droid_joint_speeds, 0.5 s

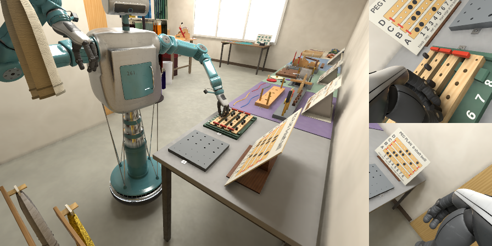R joints 70 75 -15 127 -84 103 -150, 356 -330 432, 0 0 -100, 95 30 0, 33, tips 15 23 124, 24 71 125, 6 70 125. L joints 44 78 -74 99 50 -24 33, 444 429 27, 1 1 -100, -99 16 -1, 7, tips 15 -36 124, 24 -57 125, 6 -58 125. Torso joints 358. Base. Camera 1042 -542 595, -60 62 -50, 70 71 4

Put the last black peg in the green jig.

[0.00, 0.00, 0.00, 0.00, 0.00, 0.00, 0.00, 0.66, 0.000, 0.000, 0.000, 0.000, 0.000, 0.000, 0.000, 0.000, 0.000, 0.00, 0.00, 0.00, 0.00, 0.00, 0.00, 0.00, 0.86, 0.000, 0.020, 0.004, 0.002, -0.014, 0.002, 0.001, -0.017, 0.004, 0.000, 0.000, 0.000, 0.000]
